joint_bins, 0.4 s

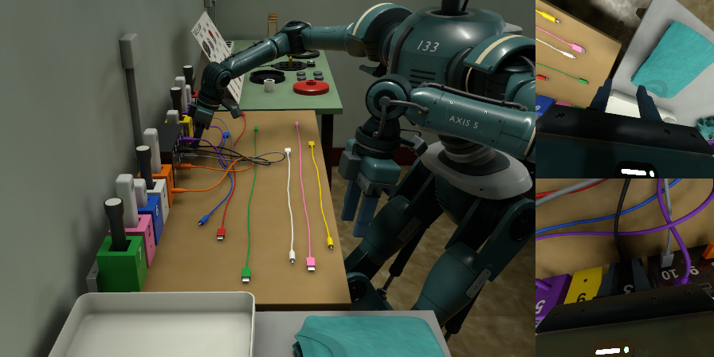R joints 67 72 -79 96 66 -66 51, 501 -446 39, 33 -13 -94, 38 93 0, 26. L joints 86 74 -75 117 87 -91 34, 428 328 180, 21 -3 -98, 14 99 0, 44. Torso joints 314. Base. Camera 835 1015 638, -32 -84 -43, -93 36 -2

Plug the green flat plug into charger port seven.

143 147 142 159 143 99 123 59 123 105 123 123 109 129 180 102 128 128 128 128
